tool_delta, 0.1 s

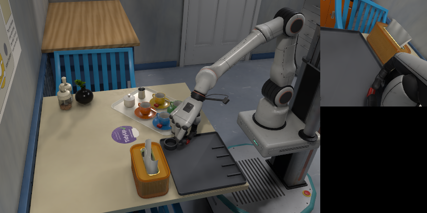R 138 879 1007, -1 100 0, -68 -1 -74, 4, tips 24 47 155, 25 85 157, 9 62 99, -14 57 89, -30 56 80. Base. Camera 1655, 2 57 82, 100 -3 0

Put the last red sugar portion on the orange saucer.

R476500473500496515496t501507497i501494497m500500497r500501496l501501497 B500500500
